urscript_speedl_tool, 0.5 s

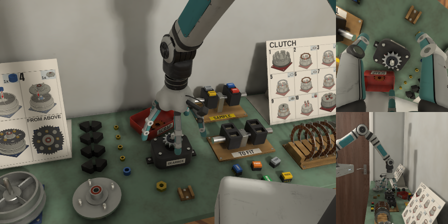R 36 543 633, 0 100 0, -98 0 19, 158, tips 0 -89 147, 86 -28 146, 52 72 147, -52 72 147, -85 -28 147. Base. Camera 664, 2 61 79, 100 -4 0

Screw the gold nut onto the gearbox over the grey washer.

speedl(in_tool([0.011, 0.001, -0.002, 0.00, 0.00, -0.10]), a=5)
rq_move(13)
set_thumb([0.000, 0.020, 0.000])
set_index([-0.015, 0.006, 0.000])
set_middle([-0.009, -0.013, 0.000])
set_ring([0.011, -0.012, 0.000])
set_little([0.015, 0.004, 0.001])
set_base([0.000, 0.000, 0.000])
